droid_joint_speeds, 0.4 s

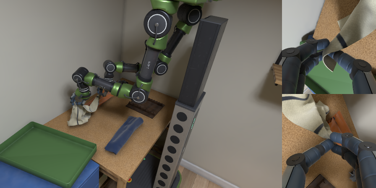R joints -48 16 81 11 -93 71, 467 145 208, 52 -10 -85, 76 -40 51, 0, tips 0 -1 144, 12 10 146, -12 10 147. L joints 19 0 101 7 -108 0, 508 340 209, 55 7 -83, -78 -32 -54, 0, tips 0 2 145, 12 -8 144, -12 -7 148. Torso joints 838. Base. Camera -272 1025 939, 37 -77 -52, -86 -50 13

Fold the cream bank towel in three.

[-0.14, -0.06, 0.27, -0.44, -0.23, -0.09, 1.00, 0.000, 0.000, 0.000, 0.000, 0.000, 0.000, 0.000, 0.000, 0.000, -0.08, -0.23, 0.42, -0.14, 0.19, -0.11, 1.00, 0.000, 0.000, 0.000, 0.000, 0.000, 0.000, 0.000, 0.000, 0.000, 0.000, 0.000, 0.000, 0.000]
